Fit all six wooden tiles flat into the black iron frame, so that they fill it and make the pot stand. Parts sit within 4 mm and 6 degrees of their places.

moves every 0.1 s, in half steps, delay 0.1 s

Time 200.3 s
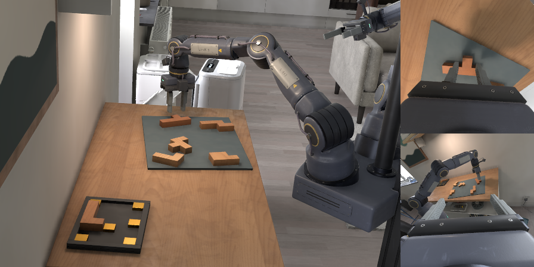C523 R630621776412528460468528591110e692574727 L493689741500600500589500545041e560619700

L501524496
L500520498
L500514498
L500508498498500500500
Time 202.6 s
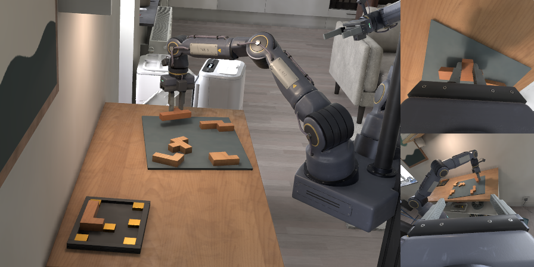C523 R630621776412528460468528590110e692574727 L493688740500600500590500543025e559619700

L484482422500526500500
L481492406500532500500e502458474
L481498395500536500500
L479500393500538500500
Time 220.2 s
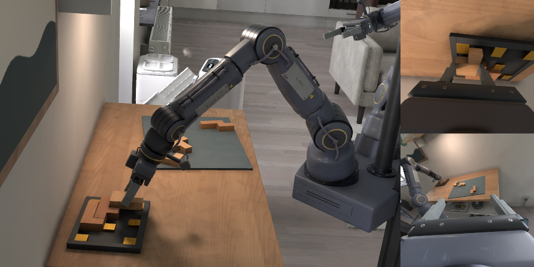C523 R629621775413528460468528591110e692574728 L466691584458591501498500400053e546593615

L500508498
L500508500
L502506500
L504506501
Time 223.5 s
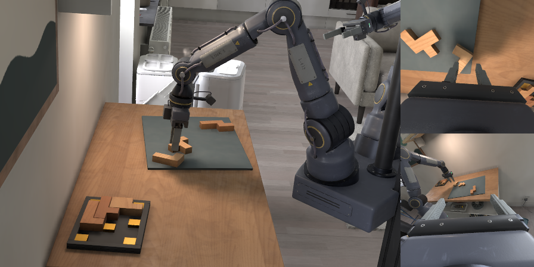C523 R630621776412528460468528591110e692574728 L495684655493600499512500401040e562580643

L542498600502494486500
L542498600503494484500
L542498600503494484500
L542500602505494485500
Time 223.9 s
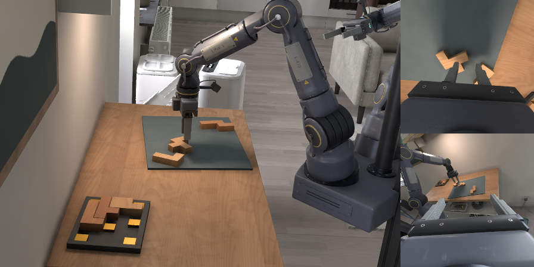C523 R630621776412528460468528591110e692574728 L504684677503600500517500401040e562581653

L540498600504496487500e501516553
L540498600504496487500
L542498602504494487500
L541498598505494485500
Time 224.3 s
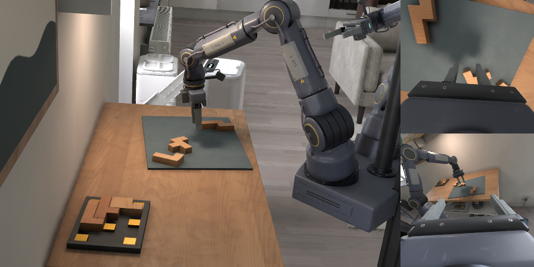C523 R630621776412528460468528591110e692574728 L512684699514599503520500402040e563584664

L542498600505494485500
L540498600504494487500
L537500593504494487500
L533502581504494488500
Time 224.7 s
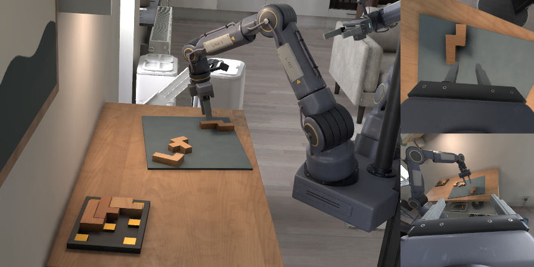C523 R630621776412528460468528591110e692574728 L521684721524597506525500403040e562590674

L524508561504496490500
L515514535
L506516515
L502512502
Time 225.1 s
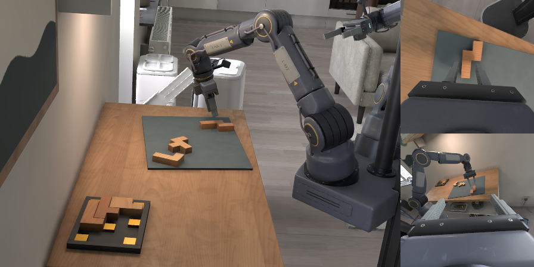C523 R630621776412528460468528591110e692574728 L526686733530595508527500404040e561595681

L500506498
hold
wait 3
L501500496
hold
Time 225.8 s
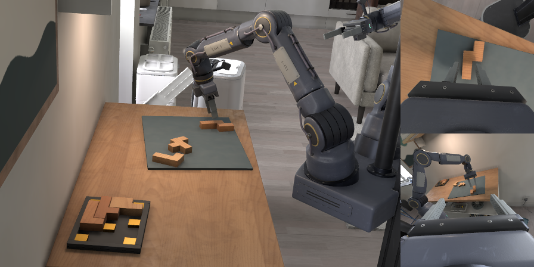C523 R630621776412528460468528591110e692574728 L526687733529595508527500404040e561596682

L499500496
hold
hold
hold
L500504498
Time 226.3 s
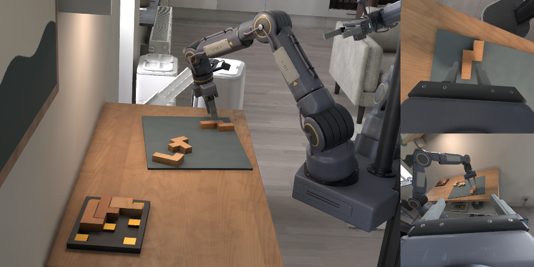C523 R630621776412528460468528591110e692574728 L525688733529595508527500404040e560596681

L500510498
L500518498
L500524498
L500524498500500498500
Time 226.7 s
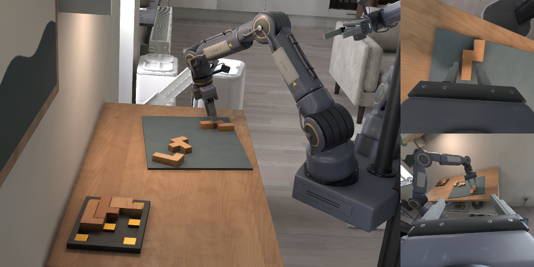C523 R630621776412528460468528591110e692574728 L525691733529595508527500404040e560597682

L500520498
L500514498
L500508498
L500502498
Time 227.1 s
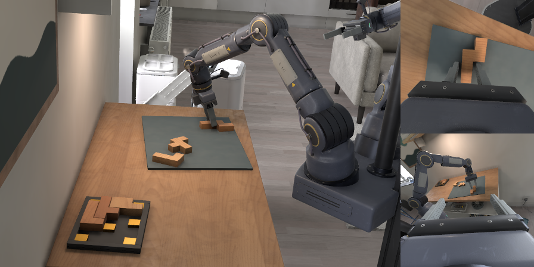C523 R630621776412528460468528591110e692574728 L525695733530595508527500404040e558599683

hold
L500498498500500500474
L500498498
hold
hold
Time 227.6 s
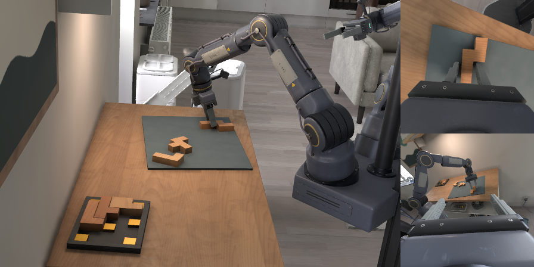C523 R630621776412528460468528591110e692574728 L525695733530595508527500404033e558599683

hold
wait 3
L500492498
L500482498
L500464498
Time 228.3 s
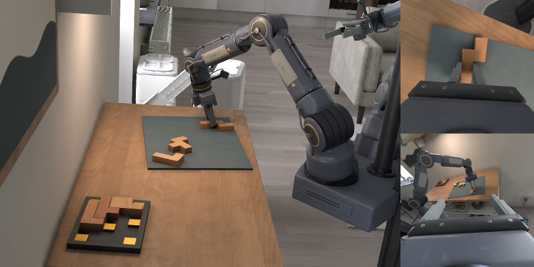C523 R630621776412528460468528591110e692574728 L525695733530595508527500404026e558599683

L499452492502496500500
L494454477500490500500
L486466459500482500500
L478482440500474500500
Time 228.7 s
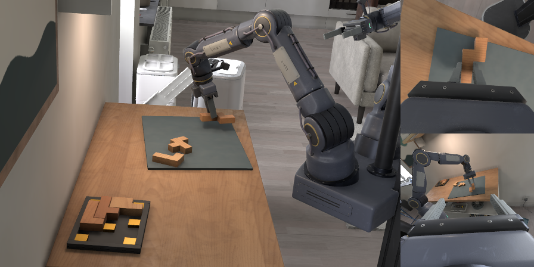C523 R630621776412528460468528590110e692574728 L525686731530595510530500405026e560595679

L472492422500466500500e503472458
L470498412500462500500e503474456
L470500412500462500500
L470500414500462500500
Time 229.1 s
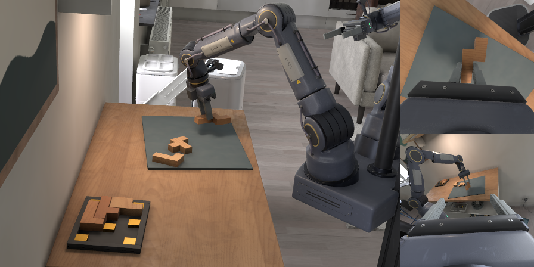C523 R630621776412528460468528590110e692574728 L519684716527595517552500415026e561588670

L470498412500462500500
L470498412500462500500
L468498412498462500500
L468500412498462500500
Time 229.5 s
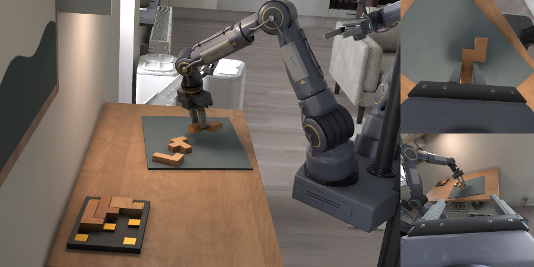C523 R630621776412528460468528590110e692574728 L512684697521595524574501433026e561584660

L470498414500462500500
L468498412500460500500
L468498412500462500500
L468500412500462500500
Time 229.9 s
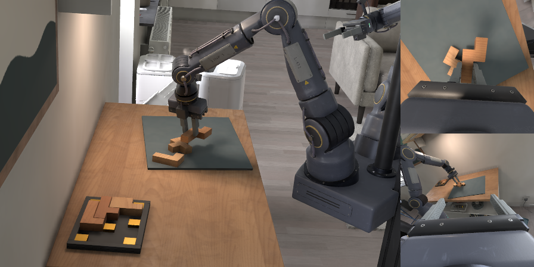C523 R630621776412528460468528591110e692574728 L505684678513595528590500457026e560582651

L468500412500462500500
L468500412500462500500
L470498414500462500500
L470498414500462500500e488504488
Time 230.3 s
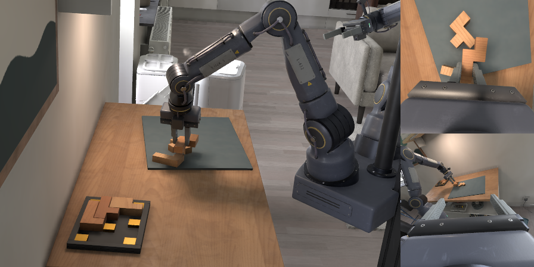C523 R630621776412528460468528591110e692574728 L498684659505595531599500484026e558582645

L468498410498462500500
L468498412498464500500
L468500410500462502500
L470500412500462502500
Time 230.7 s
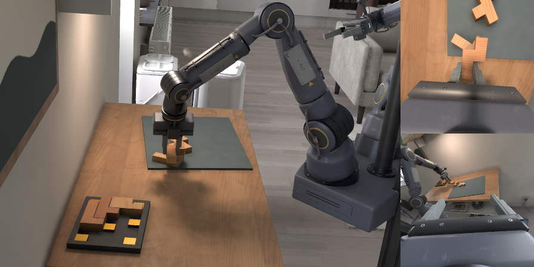C523 R630621776412528460468528591110e692574728 L491684640497595531599499513026e555584642

L468498410500460500500
L468498412500462500500
L468498410500462500500
L471498408500462500500
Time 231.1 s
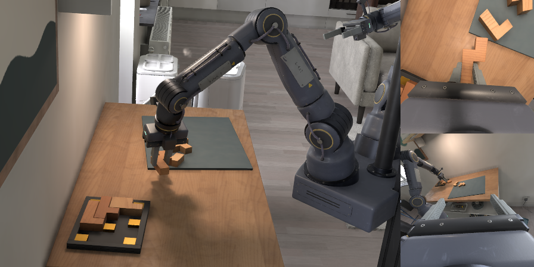C523 R630621776412528460468528591110e692574728 L484684621488595529591500540026e549588638

L471498408500462502500
L470500410500462502500
L470498412500462500500
L470498410498462500500
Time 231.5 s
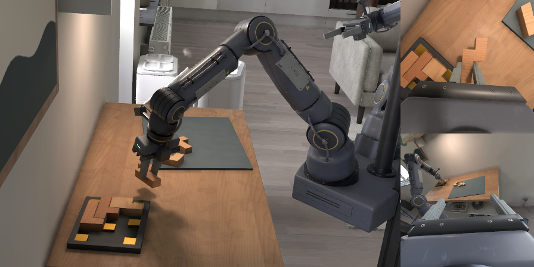C523 R630621775412528460468528591110e692574728 L477684602480595524576500565026e542594633

L471498408498460500500
L470498410500460502500e466544470
L472500410500462502500e467548466
L471500408500462502500
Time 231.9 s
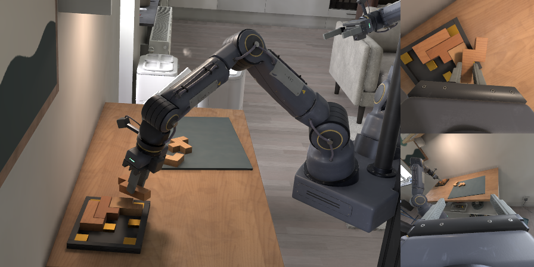C523 R629621775413528460468528591110e692574728 L470684582475595517554499584026e535602627

L471498408500462502500
L473498408500462502500
L473498408500462500500
L473496417500464500500
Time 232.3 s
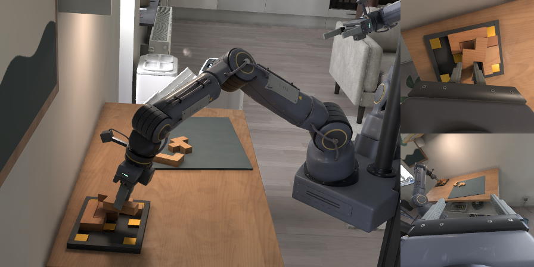C523 R629621775413528460468528591110e692574728 L464685563471595509528500596026e530614617

L478498425498468502500
L484500449500478502500
L493506470500488502500
L498510488500494502500
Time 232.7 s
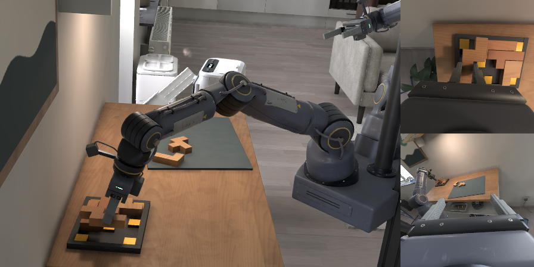C523 R629621775413528460468528591110e692574728 L459685547470595502506500600026e529625604

L500512498
L502512500
L502512500
L502508500
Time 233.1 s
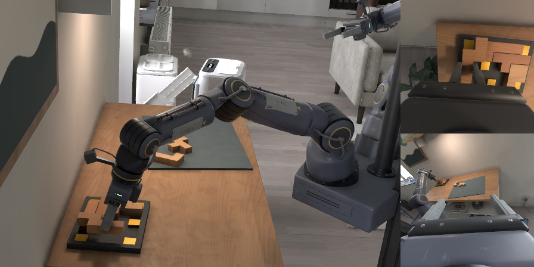C523 R629621775413528460468528591110e692574728 L458688545469595501503500600026e528627603

L502506500
hold
hold
hold
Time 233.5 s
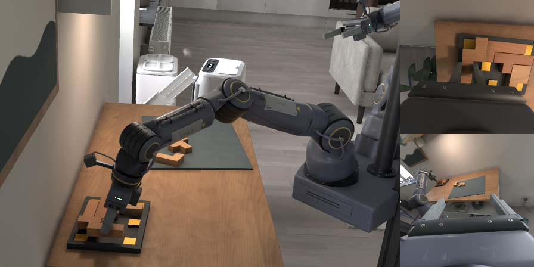C523 R629621775413528460468528591110e692574728 L458690545469595501503500600026e528628603

hold
hold
L504496503
hold
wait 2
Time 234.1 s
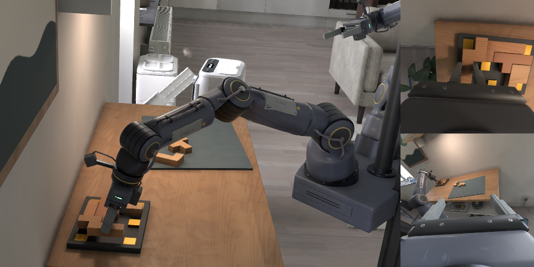C523 R629621775413528460468528591110e692574728 L458690546469595501503500600026e528627604

hold
L502500500
L502504500500502500500
L502508500
L502508500
L502508500
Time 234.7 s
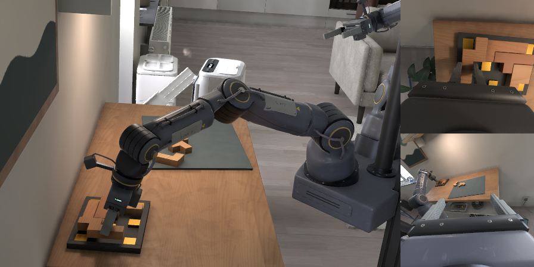C523 R629621775413528460468528591110e692574728 L458691546469595501504500600026e528628604

L502506500
L502506500
L502506500
L502506500
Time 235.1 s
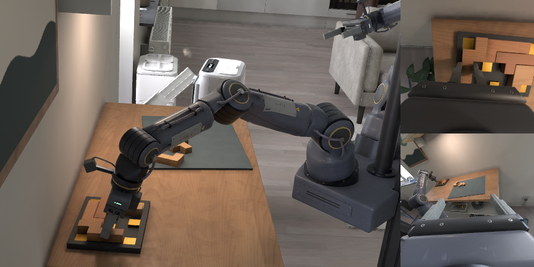C523 R629621775413528460468528591110e692574728 L458693546469595502504500600026e527629604

L502506500
L502506500
L502506500
hold
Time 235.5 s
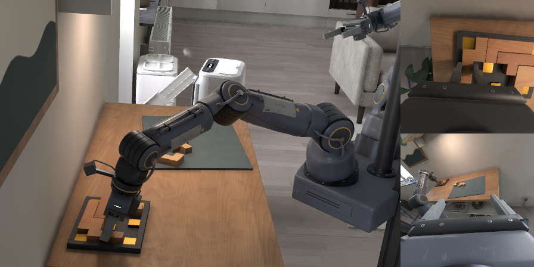C523 R629621775413528460468528591110e692574728 L458695546469595501504500600026e527629604

hold
hold
hold
L502500500500500500510
L502500498500500500507
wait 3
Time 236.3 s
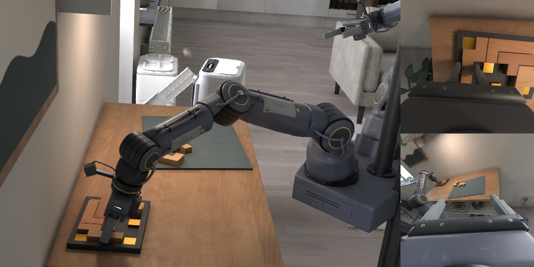C523 R629621775413528460468528591110e692574728 L458696546469595502504500600036e527630603

L504490501
L504480503
L505462509
L507448517500504498500
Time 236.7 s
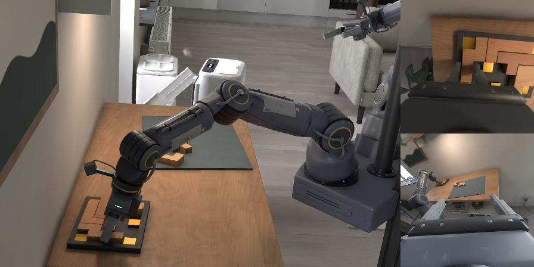C523 R629621775413528460468528591110e692574728 L458694546469595502504500600033e527629604

L515448541499508496500e499460540
L524462565499512496500
L530478586499516496500
L535492593499518494508
